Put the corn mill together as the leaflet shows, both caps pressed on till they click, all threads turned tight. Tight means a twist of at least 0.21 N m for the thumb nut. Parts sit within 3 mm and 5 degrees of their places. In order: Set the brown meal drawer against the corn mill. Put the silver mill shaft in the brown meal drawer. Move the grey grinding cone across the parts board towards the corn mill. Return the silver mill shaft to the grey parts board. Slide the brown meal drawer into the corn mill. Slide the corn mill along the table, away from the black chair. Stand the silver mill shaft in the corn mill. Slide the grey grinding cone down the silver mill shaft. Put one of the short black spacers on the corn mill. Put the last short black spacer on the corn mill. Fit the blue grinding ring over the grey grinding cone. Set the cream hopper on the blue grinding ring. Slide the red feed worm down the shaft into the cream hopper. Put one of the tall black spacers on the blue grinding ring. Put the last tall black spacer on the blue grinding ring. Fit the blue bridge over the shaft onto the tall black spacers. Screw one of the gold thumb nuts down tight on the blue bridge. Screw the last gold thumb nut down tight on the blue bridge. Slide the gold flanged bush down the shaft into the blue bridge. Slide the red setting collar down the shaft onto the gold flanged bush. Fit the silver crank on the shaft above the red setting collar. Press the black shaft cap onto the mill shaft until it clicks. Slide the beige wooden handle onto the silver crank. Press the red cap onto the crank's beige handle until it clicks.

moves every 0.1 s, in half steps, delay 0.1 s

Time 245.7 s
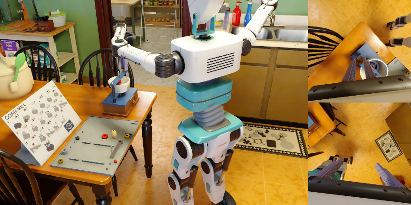C529 R595632710500600500586500551128e655581669 L445686695500600500555500416027e451625621

L497500501499602502500
L497500501499600502500e503494503
L497500501500600500500
L497500501500602500500
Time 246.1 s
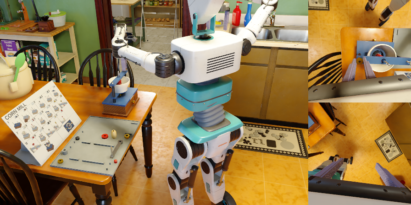C529 R595632710500600500586500551128e655581669 L445686695500600500482500402027e451626621

L497500501500602500500
L497500501502600501500
L499500502502596501511e497496497
L499500502500574500500
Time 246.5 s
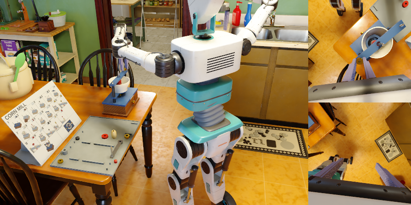C529 R595632710500600500586500551128e655581669 L445686695500600500419500441027e451626621

L499500502500546500500
L499500502500520500500
hold
hold
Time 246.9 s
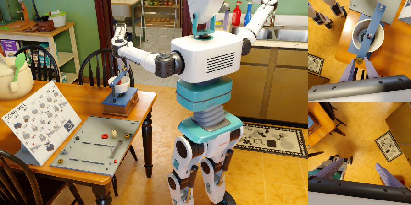C529 R595632710500600500586500551128e655581669 L445686695500600500403500476038e451625621

L502500501500500500500
hold
L500500500
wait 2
L500500500500478500500
L500500500500450500500
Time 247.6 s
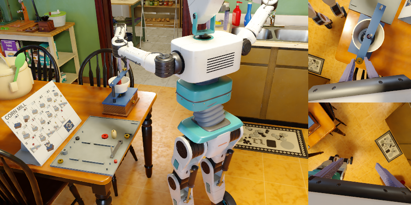C529 R595632710500600500586500551128e655581669 L445686695500600500403500477038e451625621

L500500500500422500500
L500500500500402500500e500496500
L500500500500392500500
L500500500500390500500
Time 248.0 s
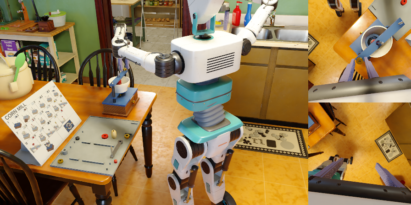C529 R595632710500600500586500551128e655581669 L445687695500600499429500430038e451626621

L501500498500390500500
L500500500500390500500e499494497
L500500500500390500500
L500500500500390500500
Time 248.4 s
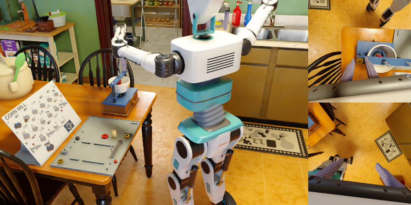C529 R595632710500600500586500551128e655581669 L445687695500600500504500400038e451625621

L500500500500390500500
L498500499498390499500
L500500500498390499500e504496502
L502500501500392500500
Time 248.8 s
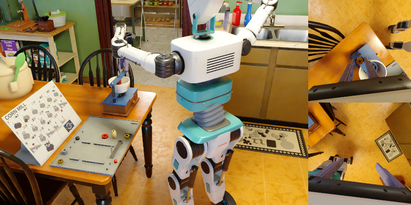C529 R595632710500600500586500551128e655581669 L445686695500600500576500435038e451626621

L500498500499392502500
L501500498500390500500
L500502500500390500500
L498500499500390500500e499496497
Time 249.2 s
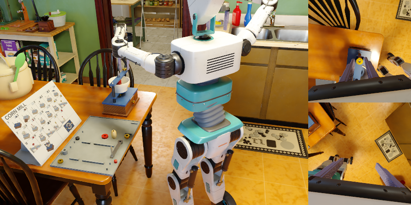C529 R595632710500600500586500551128e655581669 L445686695500600500599500512038e451626621

L500500500500390500500
L500500500500390500500
L500500500500390500500
L500500500500390500500e500498500
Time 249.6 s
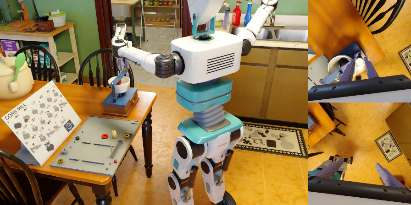C529 R595632710500600500586500551128e655581669 L445687695500600500558500581038e451626621

L500500500501390498500
L500500500501390498500
L500502500500390500500e500498500
L500500500500390500500
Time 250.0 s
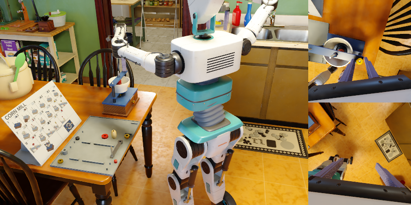C529 R595632710500600500586500551128e655581669 L445686695500600500480500598038e451626621

L502498501500390500500
L500500500500396500463
L500500500500422500500
L498500499500452500500
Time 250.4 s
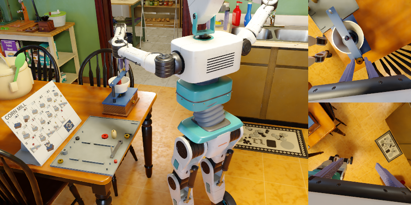C529 R595632710500600500586500551128e655581669 L445686695500600500415500552038e451626621

L500500500500476500500e500494500
hold
hold
hold
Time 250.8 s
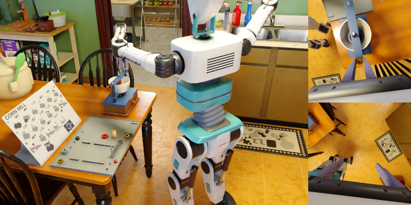C529 R595632710500600500586500551128e655581669 L445686695500600500405500531027e451626621

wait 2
L500500500500524500500
L500500500500550500500
L500500500500578500500
L500500500500598500500
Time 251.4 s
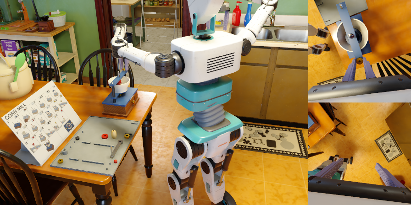C529 R595632710500600500586500551128e655581669 L445686695500600500412500548027e451626621

L500500500500606500500e501496503
L500500500500610500500
L500500500500610500500
L500500500500610500500
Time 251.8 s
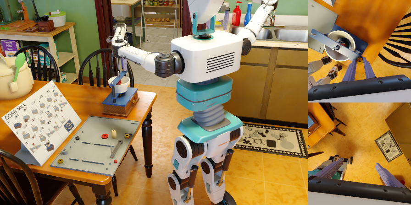C529 R595632710500600500586500551128e655581669 L445686695500600500471500596027e451626621

L500500500500610500500e500494496
L500500500500610500500
L500500500500610500500
L500500500500610500500
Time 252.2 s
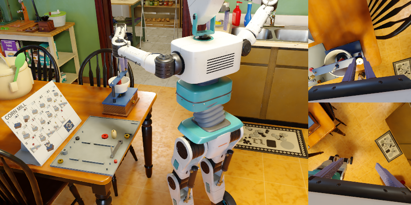C529 R595633710500600500586500551128e655582669 L445687695500600499551501586027e451625621

L500500500500610500500
L500500500500610500500e499496502
L500500500500610500500
L500500500500610500500
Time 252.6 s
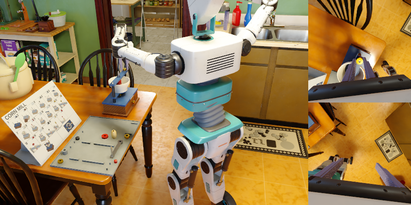C529 R595632710500600500586500551128e655581669 L445687695500600500598500521027e451626621

L500500500498610499500
L500500500498610499500e503496499
L500500500501610498500
L500500500501610498500
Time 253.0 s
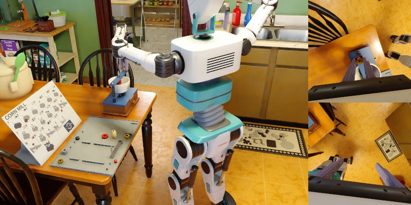C529 R595632710500600500586500551128e655581669 L445687695499600499581500442027e451626621

L498500499500610500500
L498500499500610500500
L498500499500610500500e500492500
L500500500500610500500
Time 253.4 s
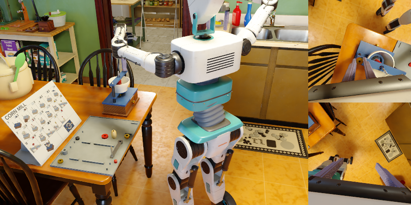C529 R595632710500600500586500551128e655581669 L445687695500600500512500401027e451626621

L500500500500610500500
L500500500500610500500
L500500500500610500500
L500500500500604500510e501494503
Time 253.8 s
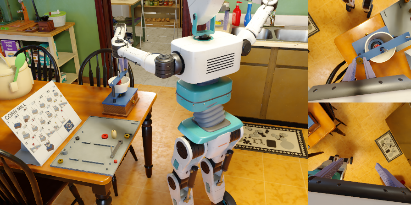C529 R595632710500600500586500551128e655581669 L445687695500600500435500424027e451626621

L500500500500580500500
L500500500500550500500
L500500500500524500500
L500500500
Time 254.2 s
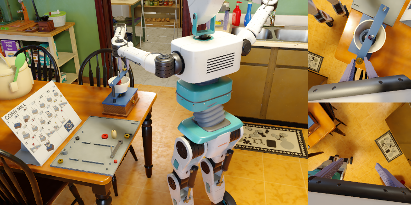C529 R595632710500600500586500551128e655581669 L445687695500600500403500474037e451625621

hold
hold
hold
hold
L500500500500476500500
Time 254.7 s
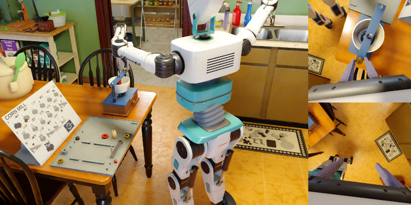C529 R595632710500600500586500551128e655581669 L445687695500600500403500477037e451625621

L500500500500450500500
L500500500500422500500
L500500500500402500500
L500500500500392500500e500494500
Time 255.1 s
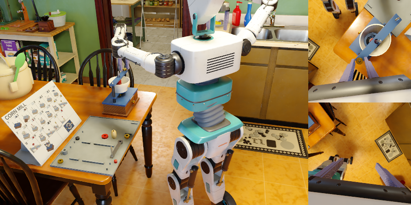C529 R595632710500600500586500551128e655581669 L445687695500600500422500437037e451626621

L500500500500390500500
L498500499500390500500
L500502500498390499500
L500500500498390499500
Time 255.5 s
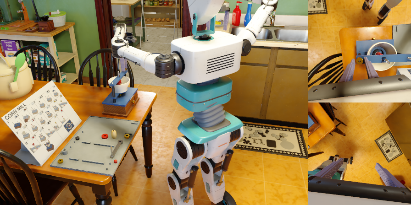C529 R595632710500600500586500551128e655581669 L445687695500600500493500400037e451626620

L500500500500390500500e498496499
L500500500499390502500
L500500500499390502500
L502500501500392500500
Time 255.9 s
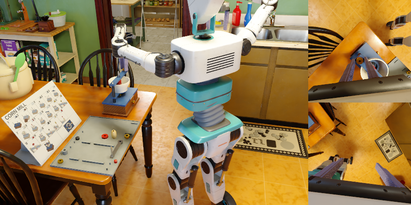C529 R595632710500600500586500551128e655581669 L445687695500600500569500428037e451625621

L500500500500392500500
L500500500500390500500e501496503
L500500500500390500500
L500500500500390500500
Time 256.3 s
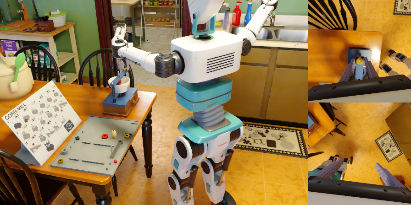C529 R595632710500600500586500551128e655581669 L445687695500600500600500502037e451626621

L501502498500390500500
L500500500500390500500e501496503
L500500500500390500500
L500498500500390500500
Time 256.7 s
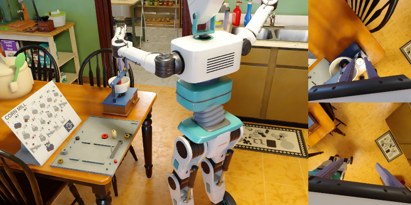C529 R595632710500600500586500551128e655581669 L445687695500600500566501575037e451626621

L500500500500390500500
L500500500500390500500e500498500
L500500500500390500500
L500500500500390500500
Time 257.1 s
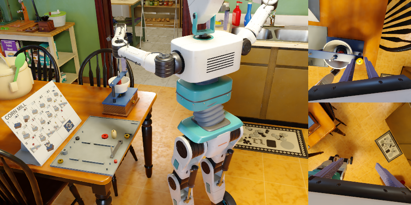C529 R595632710500600500586500551128e655581669 L445687695500600499490501599037e451626621

L500502500500390500500e500498500
L500500500500390500500
L500498500502396501463
L500500500500422500500
